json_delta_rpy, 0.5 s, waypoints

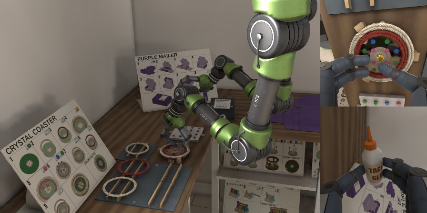R 579 -382 932, 90 38 -21, 18 12 98, 26, tips 0 -22 145, 12 21 146, -12 22 146. L 471 -21 820, -10 1 -99, 99 -6 -10, 12, tips 0 16 130, 12 -14 130, -12 -13 130. Base. Camera -30 1235 1546, 38 -84 -38, -92 -39 -5

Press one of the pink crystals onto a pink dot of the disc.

{"right": {"position": {"x": 0.2, "y": -0.6, "z": -0.2}, "grip": 0.09, "thumb": {"thumb_x": 0.0, "thumb_y": 7.7, "thumb_z": -2.2}, "index": {"index_x": 0.0, "index_y": -6.5, "index_z": -2.0}, "middle": {"middle_x": 0.0, "middle_y": -6.8, "middle_z": -1.9}}, "left": {"position": {"x": 68.4, "y": -139.9, "z": 3.4}, "rotation": {"roll": -0.1, "pitch": -3.6, "yaw": 0.1}, "thumb": {"thumb_x": 0.0, "thumb_y": -0.5, "thumb_z": -1.0}, "index": {"index_x": 0.0, "index_y": -0.1, "index_z": -0.1}, "middle": {"middle_x": 0.0, "middle_y": 0.3, "middle_z": 0.5}}}
